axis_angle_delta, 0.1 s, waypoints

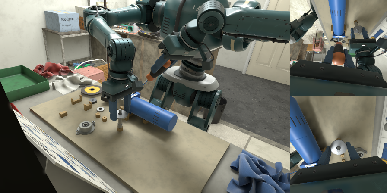R 489 24 81, 0 0 -100, 100 1 0, 49. L 385 89 229, 0 -62 -79, 97 -20 16, 29. Base. Camera 875 406 438, -71 -52 -47, -62 78 7

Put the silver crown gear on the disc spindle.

right position: 0.0 0.0 -1.5; rotation: -0.02 -0.04 -1.00 0.9; gripper: 3.9
left position: 0.0 0.0 0.0; rotation: 0.36 -0.49 0.80 0.2; gripper: 0.0
base: 0.0 0.0 0.0
